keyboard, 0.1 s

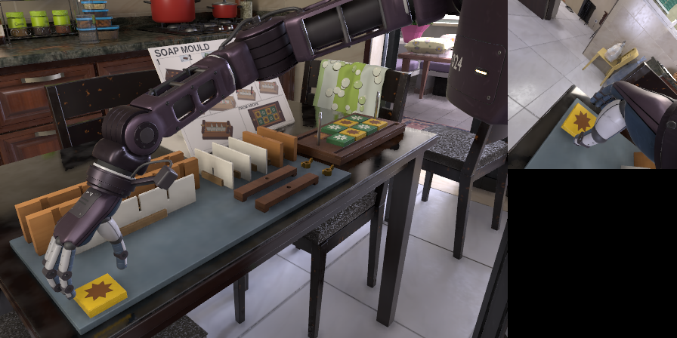R -216 353 426, 4 100 -3, -68 0 -73, 62, tips 13 2 105, 17 77 105, 3 77 105, -10 76 103, -23 77 91. Base. Camera 1166, 0 42 91, 100 1 0

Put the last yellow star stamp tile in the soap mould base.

> d1 f4 s1
